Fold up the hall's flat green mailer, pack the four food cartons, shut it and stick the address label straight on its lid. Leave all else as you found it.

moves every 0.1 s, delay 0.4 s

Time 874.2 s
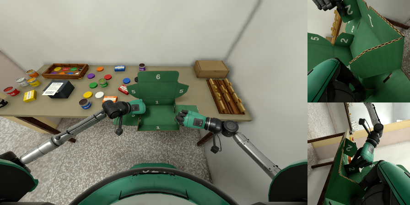C553 R537623318460566564410460485000t515533625i517550625m506544570r490540562l479539556e610584218 L483631334494583555401502487000t514461623i517450625m506455563r490457556l478459550e402583250 E500549

R500503511487498500500
R500504513484498500500t503518494i501491496m500500497r500501498l500501498
R501505513483499500500
R501506512483499500500
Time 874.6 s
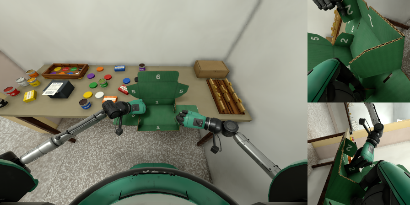C553 R537623318460567563410459486000t515533625i518550625m506544567r490540559l479539554e611584219 L483631334494583555401502487000t514461623i517450625m506455563r490457556l478459550e402583250 E500549

R501507512483499500500i501491496m500501499r499501499l500501499
R500508512483499500500
R500509511483499501500
R500510510483499501500i501492496r500502499l500501500
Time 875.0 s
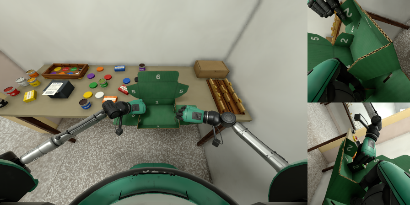C553 R538624322462582543409459497000t515533625i518550625m506544564r490541557l479540552e614582231 L483631334494583555401502487000t514461623i517450625m506455563r490457556l478459550e402583250 E500549

R500511509483499500500
R500513509483500500500
R499514509484500501500
R499512505489499501500
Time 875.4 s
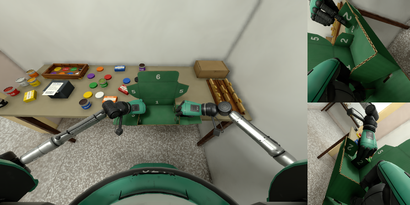C553 R538626326463590522408460507000t515533625i517550625m506545563r490542556l478541551e613582242 L483631334494583555401502487000t514461623i517450625m506455563r490457556l478459550e402583250 E500549

hold
hold
hold
R499507498t503527490i503483492r500499501
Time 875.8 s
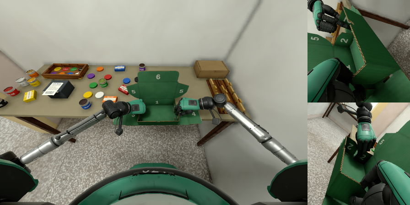C553 R538629329464593504408464515000t516534624i517550625m506545563r490543556l478542551e609583251 L483631334494583555401502487000t514461623i517450625m506455563r490457556l478459550e402583250 E500549

R499508498t505534485i505476487
R499509498t505534484i505476486
R499508499t505530486i505474486r500501500
R499507499t505528486i505473485
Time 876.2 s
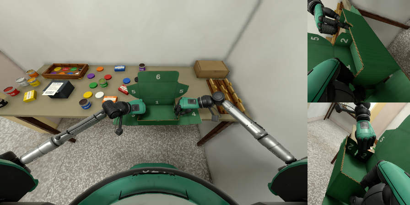C553 R538629329464593502408464515000t516535624i517550625m506545563r490543556l478542551e609583251 L483631334494583555401502487000t514461623i517450625m506455563r490457556l478459550e402583250 E500549

R499508499
hold
R500507498
Rt506526487
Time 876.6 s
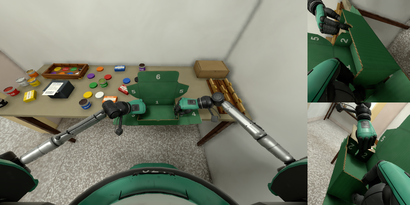C553 R538630329464593503408464515000t515540623i517551625m506545563r490543556l478542551e609584251 L483631334494583555401502487000t514461623i517450625m506455563r490457556l478459550e402583250 E500549

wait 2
R499507498
R499508498
R500509498
R500509498
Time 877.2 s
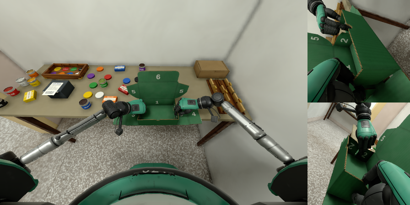C553 R538631329464593503408464515000t515540623i517552625m506545563r490543556l478542551e608584251 L483631334494583555401502487000t514461623i517450625m506455563r490457556l478459550e402583250 E500549

hold
R499508497
R499509497
hold
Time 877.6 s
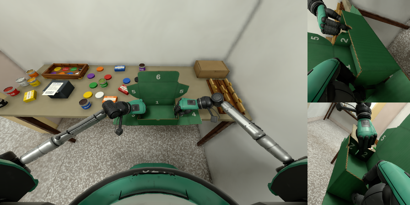C553 R538631329464593503408464515000t516541623i517552625m506545563r490543556l478542551e608584251 L483631334494583555401502487000t514461623i517450625m506455563r490457556l478459550e402583250 E500549

hold
R498508497
R496509497
R495509497
hold
Rt504525488i506471484
hold
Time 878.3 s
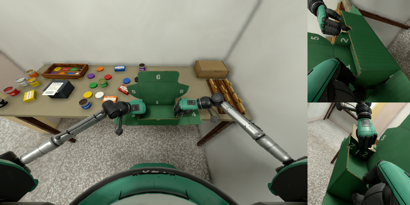C553 R537632329464593503408464515000t515541622i517552625m506545563r490543556l478542551e608584251 L483631334494583555401502487000t514461623i517450625m506455563r490457556l478459550e402583250 E500549

hold
R497509498 L499508501t505478491i505522489
R497510498 Lt500501500i500501500
L499507501i500499500
Lt500501500i500499500
L499503502t501501499i500499499
L499500501t501501500i500497500
L500490494t501507500i498486500m500501504r500500503l501501503
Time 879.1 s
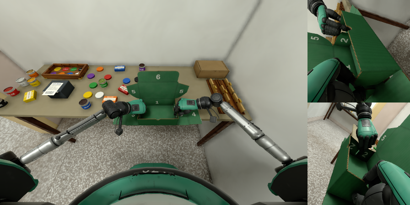C553 R537632329464593503408464515000t514541622i517552625m506545563r490543556l478542551e608585252 L483631334494583555401501487000t514463624i517449626m506455563r490457556l478459550e402583250 E500549

L500480487t502514500i498476498m500502507r500501504
L501475484i498480498m500502508r500502507l501502506
L500475484499500500500t500505500i499491499m500500503l500501503
R497509498 L492479486497499497500i500500501m500499505r499500504
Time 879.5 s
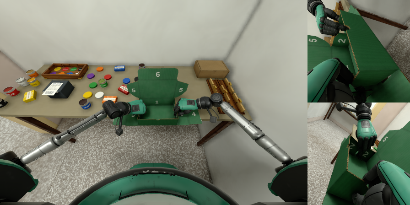C553 R537632329464593503408464515000t515541622i517552625m506545563r490543556l478542551e608584251 L483631334493584554401500487000t514466624i517449625m506455563r490457556l478459551e401583249 E500549

L483485488494498493500r500500502l500500502
L473490491491498489500m500500502r500500502
L466494493489497487500t500499500m500500501
L462497494488496486500r500500502l501500502
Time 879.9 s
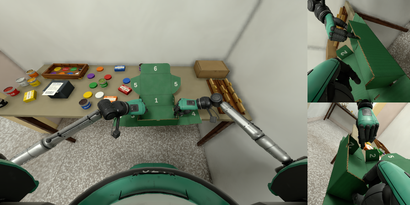C553 R537632329464593503408464515000t514541622i517552625m506545563r490543556l478542551e607585251 L482620325495585553401502487019t515477624i515429625m506457571r490459563l478461556e396578246 E500549

L460497494488496485500r500501501
L460497494488496485500e484465482
L461497494488496485500e490475481
L462498493488496485500
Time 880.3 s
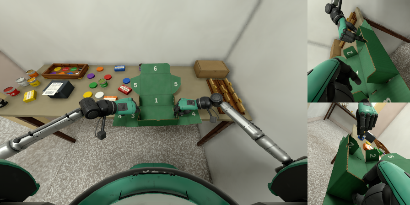C553 R537632329464593503408464515000t514541622i517552625m506545563r490543556l478542551e608585251 L472617321506590542403515482018t515476624i515430625m507457573r490459565l478461558e384563240 E500549

L464497494489496486500
L478498497492498490500
L493499499
L500500500
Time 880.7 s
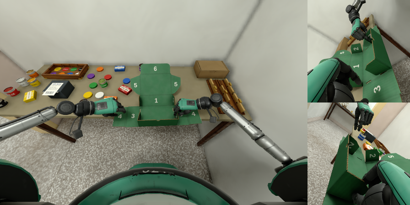C553 R537632329464593503408464515000t514541622i517552625m506545563r490543556l478542551e607585251 L454615317527593527411534471018t515476624i515430625m507457574r490460566l479461559e379550233 E500549

hold
hold
hold
hold
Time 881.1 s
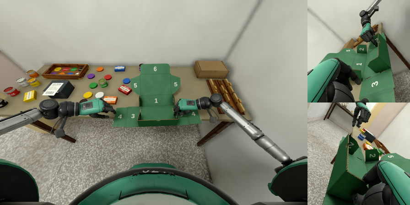C553 R537632329464593503408464515000t514541622i517552625m506545563r490543556l478542551e608585251 L448615316535591521414540467018t515476624i515430625m507457574r490460566l479461559e378547231 E500549

L500500500
hold
hold
hold
Lt500501501i500499501m500500502
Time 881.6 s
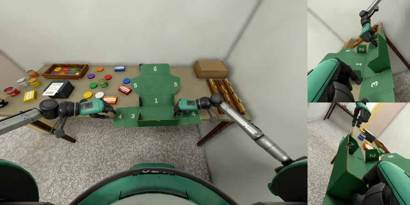C553 R537632329464593503408464515000t514541622i517552625m506545563r490543556l478542551e607585251 L448615315535591521414540467018t515476624i515430625m507457574r490460566l479461559e378547231 E500549

Lt500508502i501490502m499499512
Lt500521502i502481502m498488533
Lt500530499i505473499m498461546
Lt501528497i507475497m498441537
Li506483497m502455517
Lm502473502
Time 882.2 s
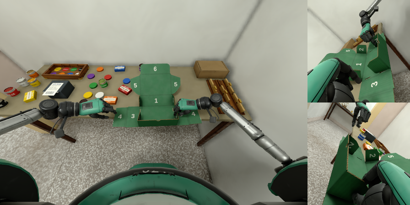C553 R537632329464593503408464515000t514541622i517552625m506545563r490543556l478542551e607585251 L448615315535591521414540467041t515490626i517415627m505452598r490460566l479461559e378547231 E500549

Lm502489499
hold
Rt502513495i503485493
R498508498t500501500i500499500
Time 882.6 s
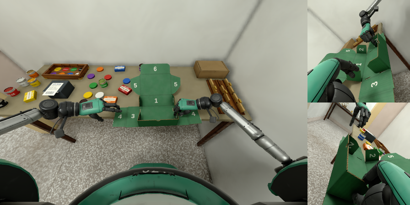C553 R537632329464593503408464515000t514541622i517552625m506545563r490543556l478542551e607585251 L448615315535591521414540467096t516512623i523394624m506398625r490460566l479461559e378547231 E500549

Rt500499500i499501500
R497506498t500498500i499501499
R498503499t501498500i500501499 L500500500
R498502499t501498500i500502500
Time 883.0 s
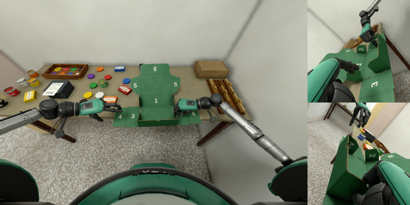C553 R537633329464593502408464514000t514540623i517554626m506545563r490543556l478542551e607585251 L448615315535591521414540467096t516512623i523394624m506394625r490460566l479461559e378547231 E500549

R499498499t501490501i498511500m500500504r500498503l501498502
R499491499t501482501i498516500m500499508r500499504l500499503
R500486499t501480501i499519500m500497509r500498506l501498505
R500483500t500481501i499519501m500499507r500499503l500499504
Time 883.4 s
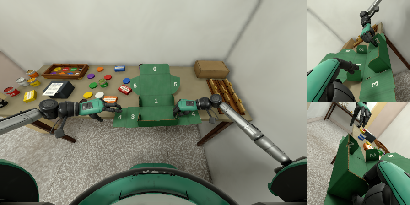C553 R536633329463593502408463514000t514537623i517555625m506545563r490543556l478542551e607585251 L448615315535591521414540467096t516512623i523394624m506394625r490460566l479461559e378547231 E500549

R500482500t500482500i500518500m500500503r500500502
R500483500t500482500i500518500m500501502r500500502l500500502
R499483500t500482500i500517500
R498484500500500499500t500488500i500512500r500500502l500500502
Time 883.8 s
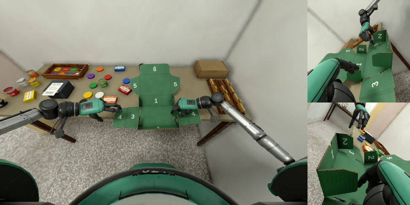C553 R536627328463593502408463514032t515514624i515578626m506543573r490541562l478540556e609584251 L448615315535592521414540467096t516512623i523394624m506394625r490460566l479461559e378547231 E500549

R494485501500499497500t500495500r500500502
R489487501500498495500
R483489501499497493500r500499501l501500501
R477491501499497490500r500499501
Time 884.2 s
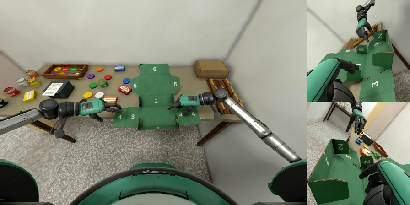C553 R536620328464593502408464514061t515495624i515598626m506544574r490541564l478540558e611581251 L448615315535592521414540467096t516512623i523394624m506394625r490460566l479461559e378547231 E500549

R472493502500496488500
R467495503500495485500
R464496503500494484500
R463497502500494483500
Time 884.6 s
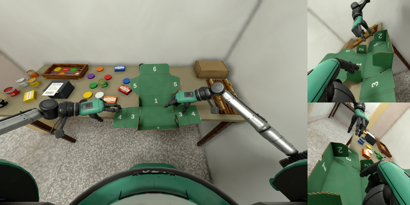C553 R529616328474597500404474511062t515494624i515599625m506544574r490540566l479540559e609580258 L448615315535592521414540467096t516512623i523394624m506394625r490460566l479461559e378547231 E500549

R471498501500496487500
R486498501500498494500
hold
R501500499500500500500
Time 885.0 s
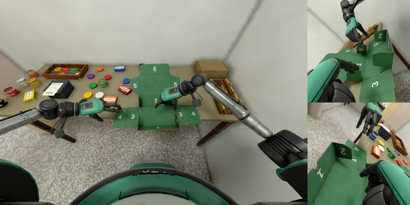C553 R514614329500600499400500502062t515494624i515599625m506544574r490540566l479540560e598580272 L448615315534592521414540467096t516512623i523394624m506394625r490460566l479461559e378547231 E500549

hold
hold
hold
hold
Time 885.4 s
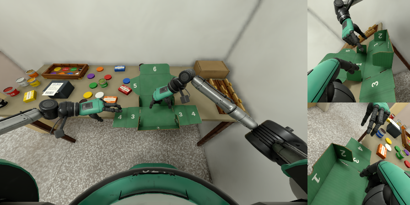C553 R512614329503600499400503501062t515494624i515599625m506544574r490540566l479540560e594580276 L448615315534592521414540467096t516512623i523394624m506394625r490460566l479461559e378547231 E500549

R500499499
hold
R500500499
hold
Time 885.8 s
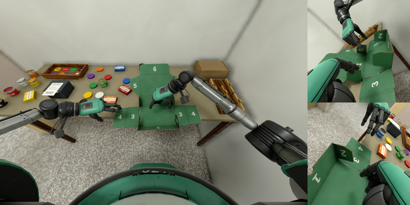C553 R512614329503600499400503501062t515494624i515599625m506544574r490540566l479540560e594580276 L448615315535591521414540467096t516512623i523394624m506394625r490460566l479461559e378547231 E500549

hold
R499521501t500497500i500503500
R499541502t500494498i500507498
R500544501
R500536500501500500500
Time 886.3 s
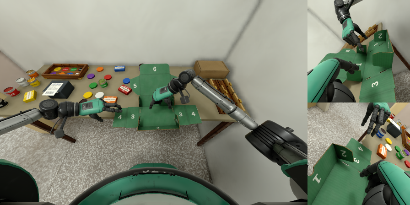C553 R512614329503600499400503501062t515494624i515599625m506544574r490540566l479540560e594580275 L448615315535591521414540467096t516512623i523394624m506394625r490460566l479461559e378547231 E500549

R500528499
R500522499
R500512500
R500504500
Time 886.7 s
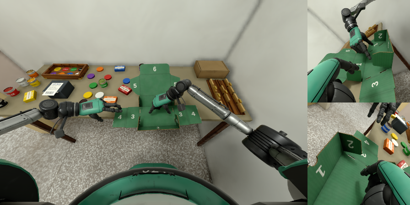C553 R512632329503600499400503501071t515488622i515604624m506544574r490540566l479540560e592584272 L448615315535592521414540467096t516512623i523394624m506394625r490460566l479461559e378547231 E500549

hold
hold
R501501500
R501502500
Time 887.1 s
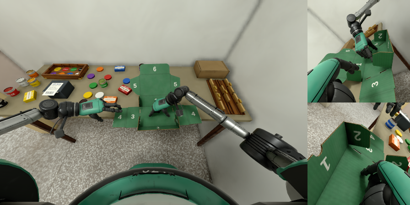C553 R512637330503600500400503501071t515488622i515605624m506544574r490540566l479540560e591585271 L448615315535592521414540467096t516512623i523394624m506394625r490460566l479461559e378547231 E500549

R500503500i501502499
R500503500
hold
R501504500
hold
Ri500503499
